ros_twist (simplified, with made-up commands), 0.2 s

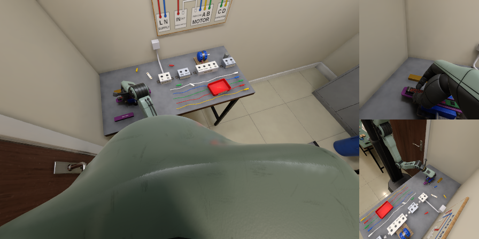R 607 215 861, 4 55 -84, 100 0 5, 3, tips 20 40 149, 21 72 150, 8 53 82, -13 49 73. Base. Camera 86 -16 1512, 38 -11 -92, -27 -96 0

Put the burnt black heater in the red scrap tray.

twist: {linear: {x: 0.000, y: 0.000, z: 0.077}, angular: {x: 0.00, y: 0.00, z: 0.00}}
gripper: {position: 0.000}
thumb: {thumb_x: 0.000, thumb_y: 0.000, thumb_z: 0.000}
index: {index_x: 0.000, index_y: 0.000, index_z: 0.000}
middle: {middle_x: 0.000, middle_y: 0.000, middle_z: 0.000}
ring: {ring_x: 0.000, ring_y: 0.000, ring_z: 0.000}
cmd_vel: {linear: {x: 0.000, y: 0.000}, angular: {z: 0.00}}
